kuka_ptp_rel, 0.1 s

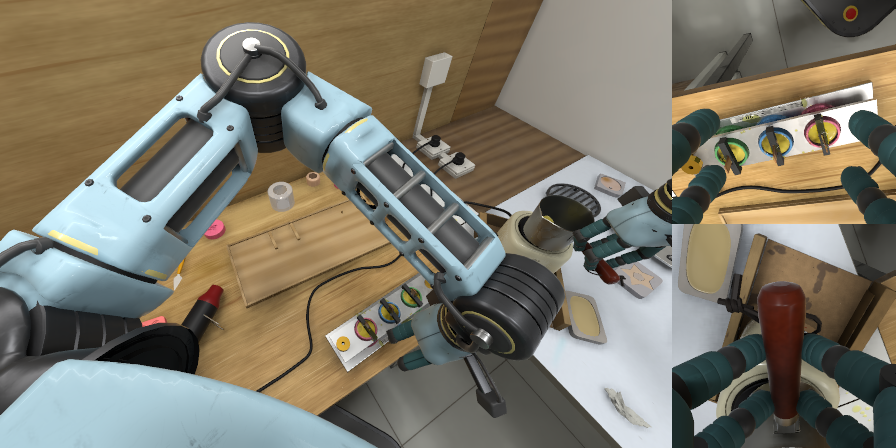R joints 113 44 -123 83 109 -72 -87, 558 -266 206, 7 5 -100, -47 88 1, 14, tips 19 -15 130, 19 15 130, -19 14 130, -19 -13 130. L joints 106 3 -105 116 -85 78 -117, 294 -37 175, 10 10 -99, -68 73 1, 70, tips 19 43 131, 19 -43 131, -19 -43 131, -19 43 131. Torso joints 683. Base. Head 26 51. Camera 122 31 627, 56 27 -78, 44 -90 0

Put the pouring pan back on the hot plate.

R: PTP_REL {A1 -0.19, A2 -0.01, A3 0.03, A4 -0.08, A5 -0.07, A6 0.11, A7 -0.04}
R: GRIP(0.5)
L: GRIP(69.7)
